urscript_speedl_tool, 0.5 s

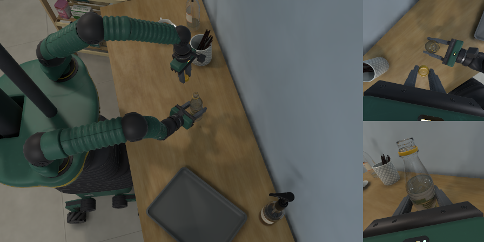R 0 1334 718, 62 41 67, 73 0 -68, 57. L -55 1163 769, 1 100 0, -62 0 -78, 31. Camera 2172, -5 90 43, 100 6 0

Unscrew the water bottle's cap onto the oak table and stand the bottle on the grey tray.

speedl(in_tool([0.000, -0.001, 0.000, 0.00, 0.00, 0.00]), a=5) # right
rq_move(133) # right
speedl(in_tool([-0.148, -0.044, 0.129, 0.00, 0.01, 0.26]), a=5) # left
rq_move(252) # left
